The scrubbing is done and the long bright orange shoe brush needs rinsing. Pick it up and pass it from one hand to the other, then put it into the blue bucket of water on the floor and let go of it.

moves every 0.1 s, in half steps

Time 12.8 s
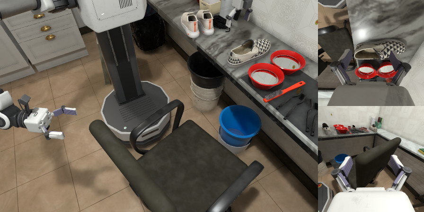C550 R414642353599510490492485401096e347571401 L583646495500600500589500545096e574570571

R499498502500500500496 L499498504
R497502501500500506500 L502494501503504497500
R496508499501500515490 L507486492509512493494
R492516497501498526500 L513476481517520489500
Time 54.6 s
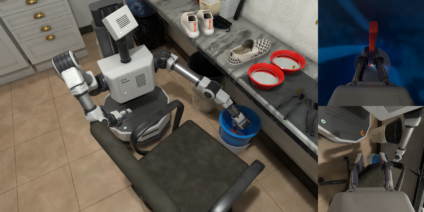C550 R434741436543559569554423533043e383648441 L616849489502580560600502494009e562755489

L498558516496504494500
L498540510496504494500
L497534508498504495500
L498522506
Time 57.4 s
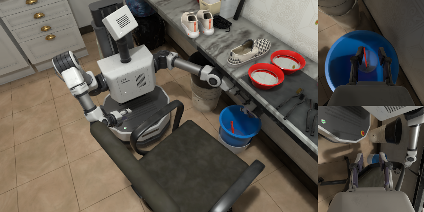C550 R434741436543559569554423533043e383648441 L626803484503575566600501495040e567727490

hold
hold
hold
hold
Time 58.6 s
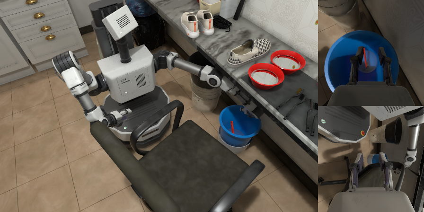C550 R434741436543559569554423533043e383648441 L626803484503575566600501495040e567728489

done
